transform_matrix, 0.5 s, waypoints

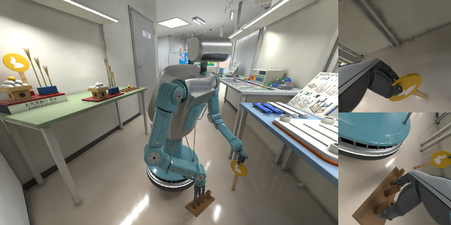R 342 -178 263, 14 -42 -90, -4 90 -43, 78, tips 16 3 125, 22 97 127, 5 95 126. L 475 252 310, -1 -6 -100, -29 -95 6, 14, tips 15 -32 125, 21 -61 126, 4 -61 125. Base. Camera 545 -674 1036, -61 71 -37, 76 65 -1
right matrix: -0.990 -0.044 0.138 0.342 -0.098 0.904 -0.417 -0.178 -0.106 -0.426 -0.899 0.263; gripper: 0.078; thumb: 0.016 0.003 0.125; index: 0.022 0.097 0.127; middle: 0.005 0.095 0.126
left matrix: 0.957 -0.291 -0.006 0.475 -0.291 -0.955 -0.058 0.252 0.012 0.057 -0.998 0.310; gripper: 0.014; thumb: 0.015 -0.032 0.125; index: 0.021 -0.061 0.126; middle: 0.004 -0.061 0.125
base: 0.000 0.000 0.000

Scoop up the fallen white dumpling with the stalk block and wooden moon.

right matrix: -0.989 -0.043 0.140 0.342 -0.097 0.906 -0.412 -0.177 -0.109 -0.421 -0.900 0.264; gripper: 0.063; thumb: 0.015 0.019 0.125; index: 0.020 0.093 0.128; middle: 0.006 0.086 0.125
left matrix: 0.957 -0.291 -0.010 0.474 -0.291 -0.956 -0.034 0.252 0.000 0.036 -0.999 0.286; thumb: 0.014 -0.032 0.125
